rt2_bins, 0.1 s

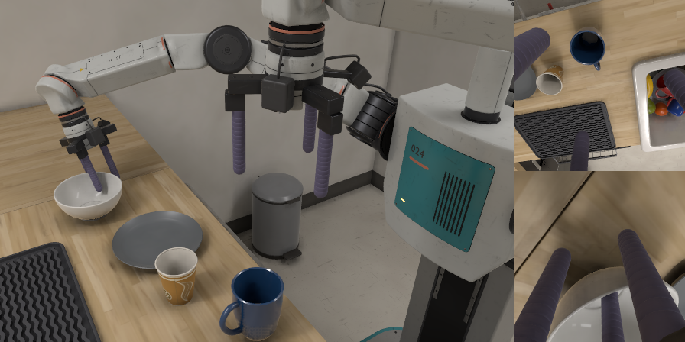R 642 -564 39, -16 28 -95, -99 -2 16, 52. L 513 21 342, 0 0 -100, 0 100 0, 116. Camera 831 442 652, -46 -72 -52, -85 53 1

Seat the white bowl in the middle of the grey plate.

0 129 126 137 128 128 128 140 128 128 128 128 128 128 0
